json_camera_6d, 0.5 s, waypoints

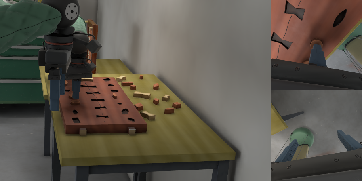R -186 16 1076, -7 96 28, 5 29 -96, 110. L -232 19 1752, -8 95 29, -84 9 -54, 0. Base. Camera 568, 8 -96 -28
{"right": {"position": [-0.186, 0.016, 1.076], "rotation": [0.996, 0.057, 0.066, 0.047, 0.288, -0.956], "gripper": 0.110}, "left": {"position": [-0.232, 0.019, 1.752], "rotation": [0.541, 0.283, -0.792, -0.838, 0.093, -0.538], "gripper": 0.000}, "base": [0.000, 0.000, 0.000]}

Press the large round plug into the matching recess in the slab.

{"right": {"position": [-0.185, 0.016, 1.076], "rotation": [0.996, 0.057, 0.066, 0.047, 0.287, -0.957], "gripper": 0.110}, "left": {"position": [-0.234, 0.038, 1.759], "rotation": [0.541, 0.283, -0.792, -0.838, 0.093, -0.538], "gripper": 0.000}, "base": [0.000, 0.000, 0.000]}
